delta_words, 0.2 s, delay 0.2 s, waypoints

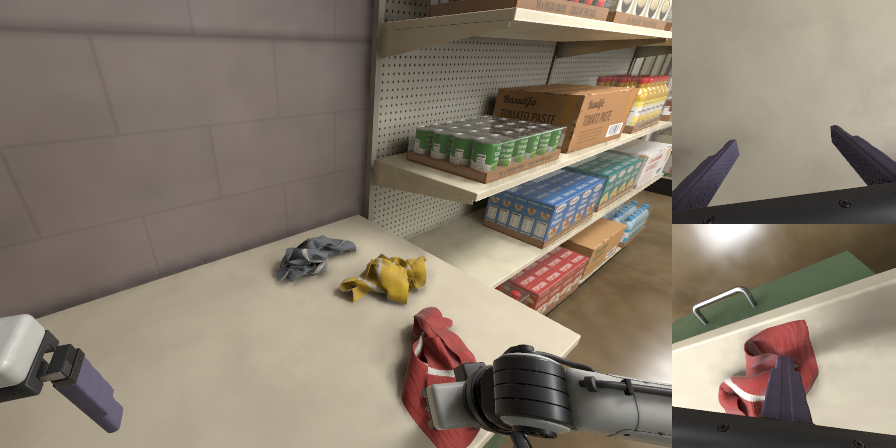R 175 510 335, -5 87 50, -99 0 -10, 0. L -308 343 200, -7 97 25, 96 0 27, 128. Base. Head 0 27. Camera 1355, 0 45 89, 100 0 0

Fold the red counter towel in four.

R down 8 L away 1 B500500500
